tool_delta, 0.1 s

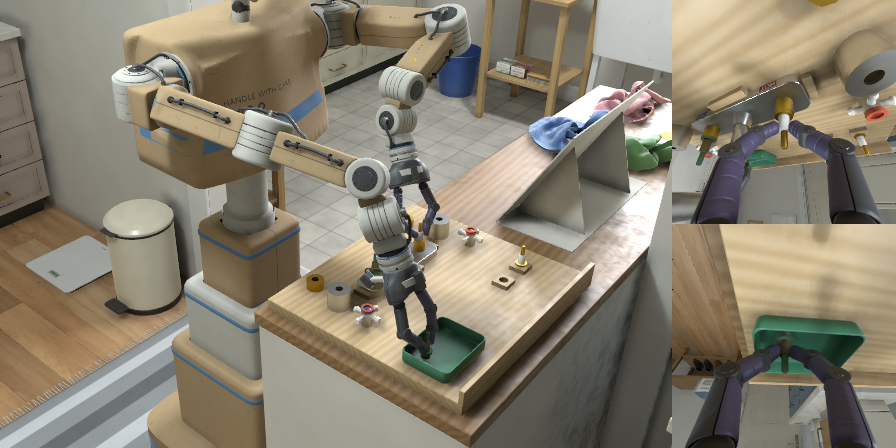R 158 896 1071, 34 91 -24, 60 -2 80, 8, tips 0 -12 146, 0 13 146. L 177 875 1402, 21 85 -49, 92 0 40, 8, tips 0 13 145, 0 -12 146. Base. Camera 960, 0 52 85, 100 0 0

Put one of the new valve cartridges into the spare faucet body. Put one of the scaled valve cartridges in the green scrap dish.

R501500501500500500492t500501500i500499500 L500501501500500500492t500501500i500501500
